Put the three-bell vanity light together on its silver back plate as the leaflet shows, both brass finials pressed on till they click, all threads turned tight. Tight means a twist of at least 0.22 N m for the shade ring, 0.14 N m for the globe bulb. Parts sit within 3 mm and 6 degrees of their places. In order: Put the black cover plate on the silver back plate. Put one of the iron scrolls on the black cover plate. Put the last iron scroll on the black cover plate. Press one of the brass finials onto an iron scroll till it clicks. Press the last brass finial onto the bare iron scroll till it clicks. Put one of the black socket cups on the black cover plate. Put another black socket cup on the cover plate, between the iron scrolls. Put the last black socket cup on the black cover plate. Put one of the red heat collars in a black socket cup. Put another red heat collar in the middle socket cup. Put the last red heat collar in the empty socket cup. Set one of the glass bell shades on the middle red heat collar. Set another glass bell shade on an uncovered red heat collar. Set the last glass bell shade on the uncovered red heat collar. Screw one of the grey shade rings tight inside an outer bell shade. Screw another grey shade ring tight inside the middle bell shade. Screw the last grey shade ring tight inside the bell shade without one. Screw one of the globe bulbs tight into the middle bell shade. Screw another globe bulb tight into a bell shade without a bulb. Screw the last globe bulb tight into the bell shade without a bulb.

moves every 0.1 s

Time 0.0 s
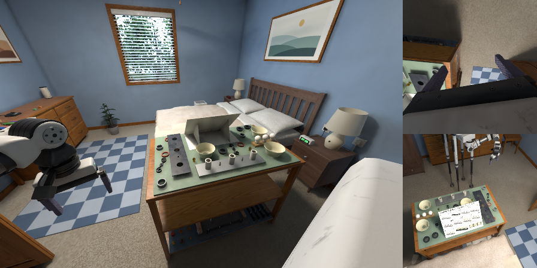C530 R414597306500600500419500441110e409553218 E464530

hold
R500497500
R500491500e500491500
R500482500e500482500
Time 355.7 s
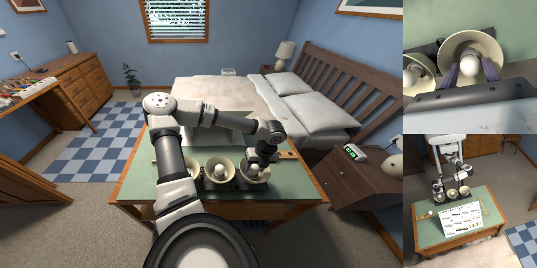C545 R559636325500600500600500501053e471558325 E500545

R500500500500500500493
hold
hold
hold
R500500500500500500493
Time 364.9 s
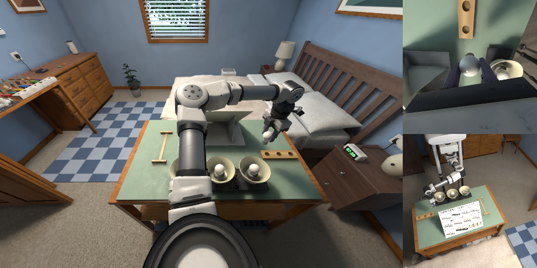C545 R576616357501600501537501407043e490551328 E500545

R446486482499449501500e446494487
R446492483499449501500e447503487
R447495484499449500500e448498482
R447498483499450500500e449505481
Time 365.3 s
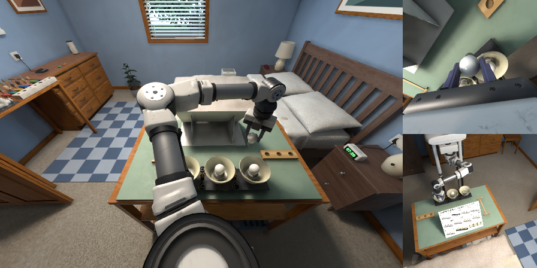C545 R554612349500600500589500455043e469550322 E500545

R447499483499450500500e451504477
R448500483499449500500e453497471
R448501483499449501500e456497469
R448501483499449501500e455504467
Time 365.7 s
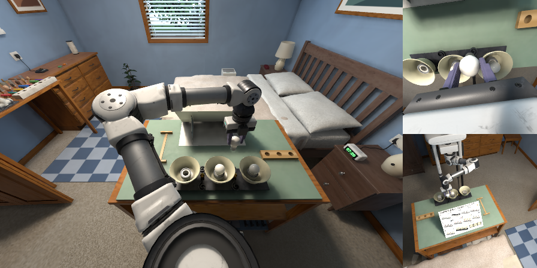C545 R533611342500600500597500524043e449549310 E500545

R447501483500450500500e457502462
R445502483500450500500e458494454
R444503482499449500500e459499451
R442506481499450500500e460510449
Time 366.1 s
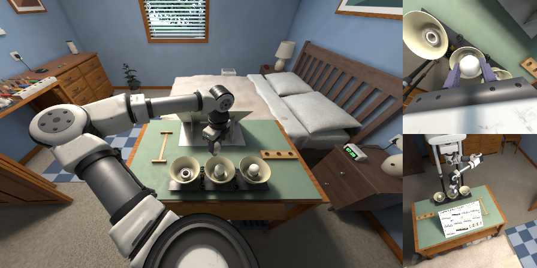C545 R511612335500600500558500582043e432549292 E500545

R441510481499452501500e463509445
R442516482499455501500e470505444
R446522482499459501500
R459527486500468500500
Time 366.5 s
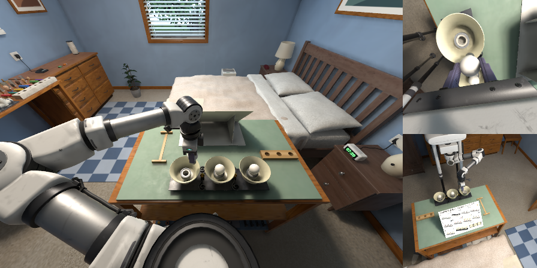C545 R488618327500600500497500600043e419553270 E500545

R475528492500479500500
R489521497500489501500
R496510500500495501500
hold
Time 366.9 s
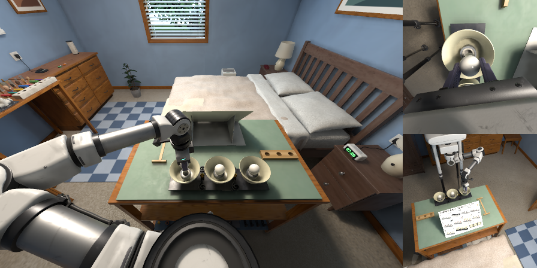C545 R481627324500600500476500597043e417555264 E500545

R500499500
hold
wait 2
R500501499
R501501497
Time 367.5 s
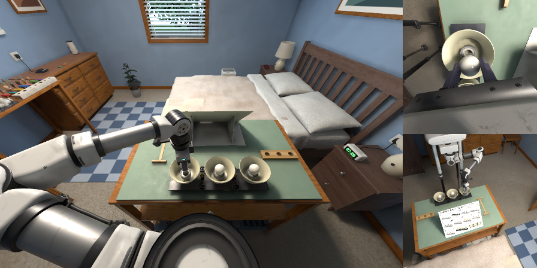C545 R481627324500600500476500597043e417554264 E500545

R501502496
R501502497
R500504498
R500505499
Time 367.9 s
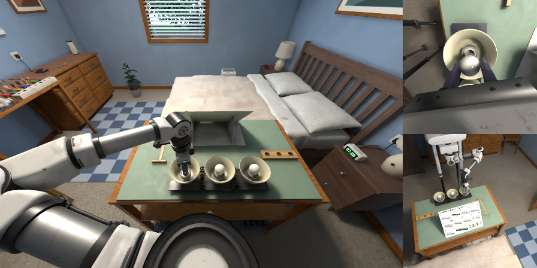C545 R481628323500600500476500597043e416555263 E500545

R500506500
R501506500
R500505500
R500505500
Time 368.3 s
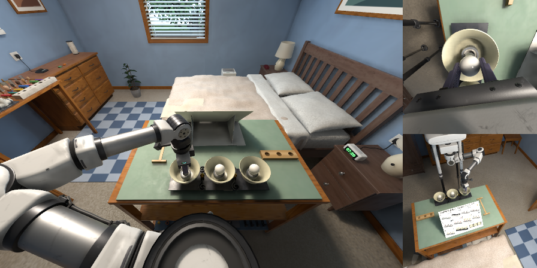C545 R482630323500600500476500597043e416556264 E500545

R500506500
R500506500
R500506500
R500506500
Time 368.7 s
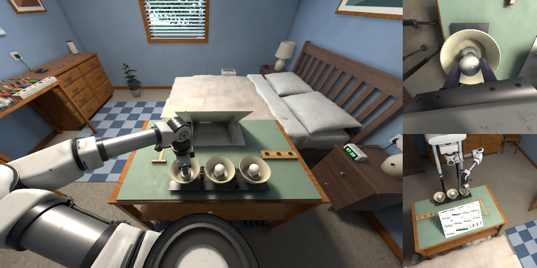C545 R482633323500600500476500597043e416557264 E500545

R500506500
R500505500
R500503500
R500500500
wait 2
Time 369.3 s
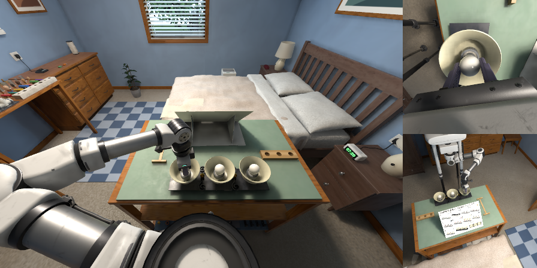C545 R482634323500600500476500597043e416558264 E500545

hold
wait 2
R500500500500524499500
R500501500500548499500
R500501500500560499500
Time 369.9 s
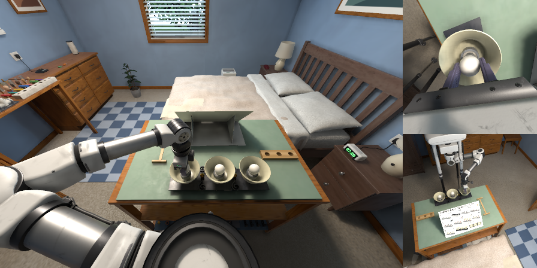C545 R482634323500600500518500598043e416559264 E500545

R500501500500561500500
R500501500500561500500
R500501500500561499500
R499501500500561499500
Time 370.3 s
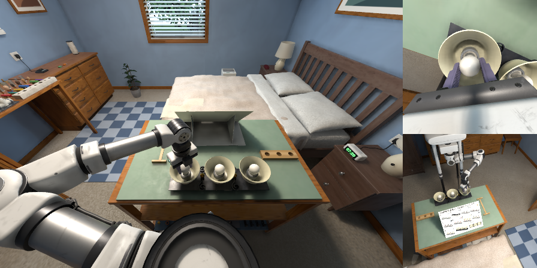C545 R482634323500600499586500551043e415562265 E500545

R499501500500562499500e498512499
R500501500501562499500
R500501500501559499500
R500501500500545499500
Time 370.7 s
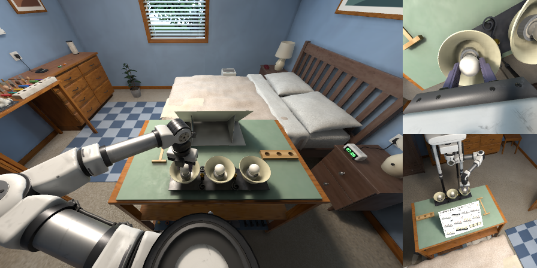C545 R482634323500600500595500470043e414565264 E500545

R499501500500530499500
R499501500500522499500
R499501500500521500500
R500501500500520500500
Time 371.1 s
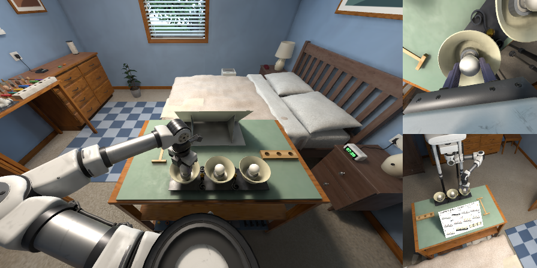C545 R482634323500600500580500441043e414567264 E500545

R499501500500523500500
R499501500500536500500
R499501500500551500500
R499501500500559500500
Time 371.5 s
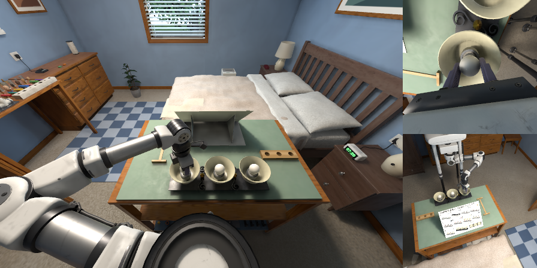C545 R482634323500600500536500407043e414568264 E500545

R499501500500561500500e499509500
R500501500500561500500
R500501500500561500500
R500501500500562500500
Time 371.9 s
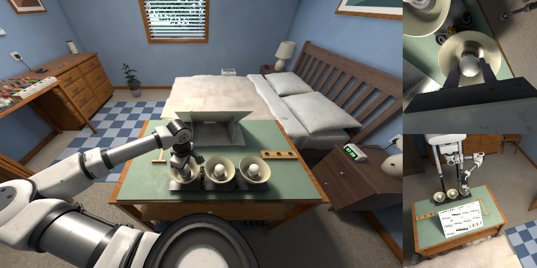C545 R482635323500600500463500407043e414571264 E500545

R499501500500562500500
R500501500500561500500
R500501500500561500500
R500501500500562499500e499508499
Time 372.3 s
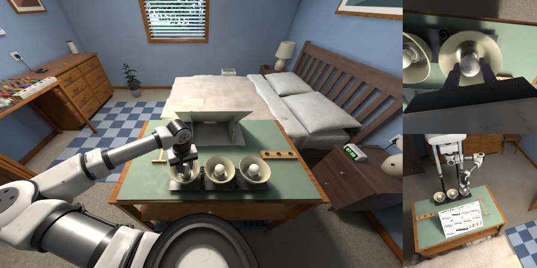C545 R482635323500600500402500478043e414572264 E500545

R500501500500562499500
R500501500500561499500
R500501500500557499500
R500501500500537499500
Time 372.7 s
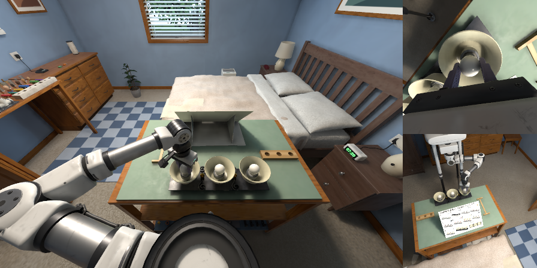C545 R482635323500600500417500556043e413574265 E500545

R500501500500516499500
hold
hold
R500501500500500500510
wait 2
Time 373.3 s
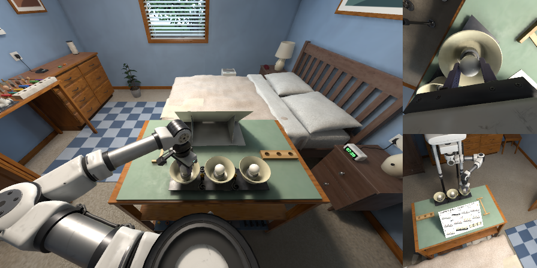C545 R482635323500600500421500562043e413574264 E500545

hold
hold
R500500500
R500499500500496500500
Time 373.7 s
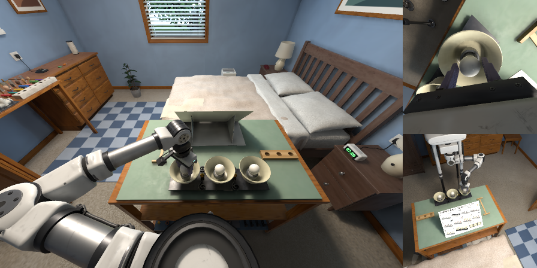C545 R482635323500600500421500561053e413575264 E500545

R500499500500476500500
R500500500500455500500
R500501500499443500500e499499499
R500500500499441500500
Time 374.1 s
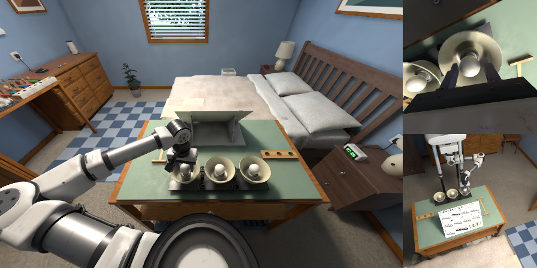C545 R482635323500600500400500504053e413573264 E500545

R500500500500441500500
R500499500500441500500e500496499
R500500500500441500500
R500500501500441500500
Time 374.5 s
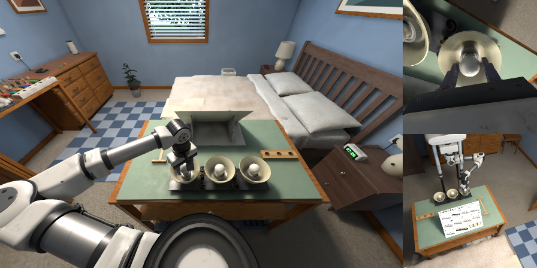C545 R482635323500600500430500429053e414572264 E500545

R500501500500441500500e501498501
R500500500500441500500
R500500500500441500500
R500500500500441500500
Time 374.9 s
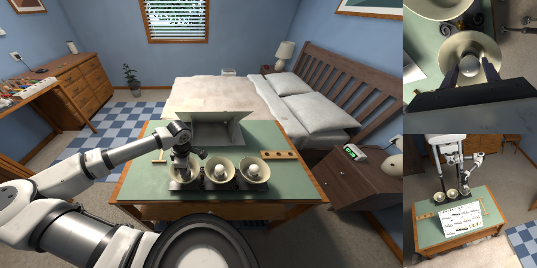C545 R482636323500600500505500400053e414571264 E500545

R500500500499441500500
R500500500499440500500
R500500500500440500500
R500500500500441500500e500498499
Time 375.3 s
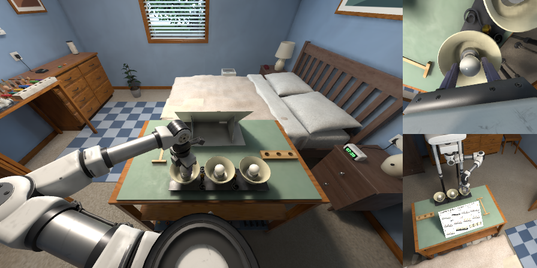C545 R482636323500600500571500429053e414568265 E500545

R500500500500441500500
R500500500500441500500
R500500500500441501500
R500500500500441500500
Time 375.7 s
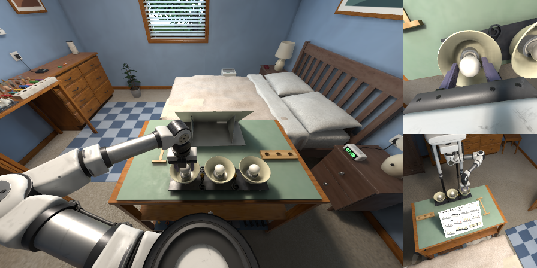C545 R482635323500600500599500515053e414566265 E500545

R500500500500441500500
R500500500500444500500
R500500500500464500500
R500500500500485500500
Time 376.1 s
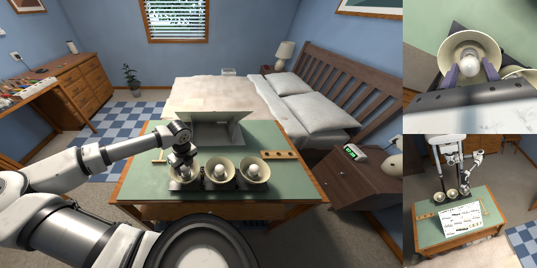C545 R482635323500600500571500570053e415563264 E500545

hold
hold
R500500500500501500493
hold
hold
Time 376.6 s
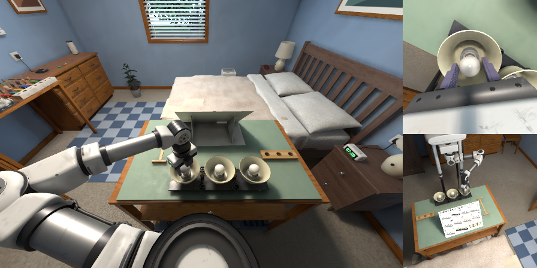C545 R482635323500600500571500570053e415563264 E500545

hold
hold
R500500500500500500493
hold
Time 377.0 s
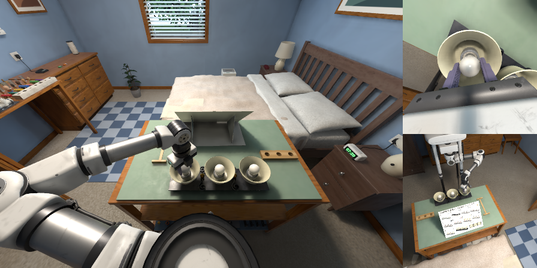C545 R482635323500600500571500570044e415563264 E500545

hold
R500500500500504500500
R500500500500523500493e499507500
R500500500500544500504
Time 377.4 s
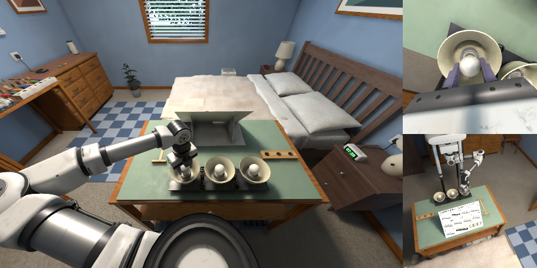C545 R482635323500600500584500554044e415564264 E500545

R500500500500556500500
R500500500500559500500
R500500500500560500500
R500500500500560500500
